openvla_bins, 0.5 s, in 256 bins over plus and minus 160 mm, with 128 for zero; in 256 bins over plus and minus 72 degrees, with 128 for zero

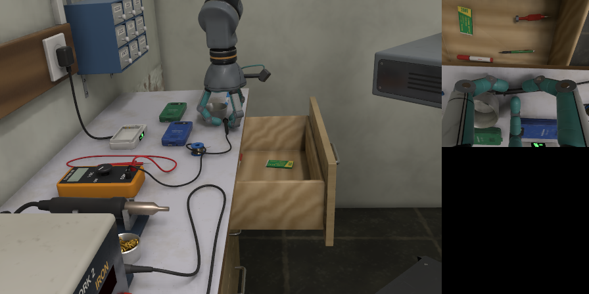R 16 -53 1042, 6 91 41, -56 37 -74, 27, tips 0 -21 133, 18 11 133, -19 11 133. Camera 552, -7 -92 -39

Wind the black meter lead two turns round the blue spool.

126 96 114 130 154 139 47 128 128 128 128 128 128 128 128 128
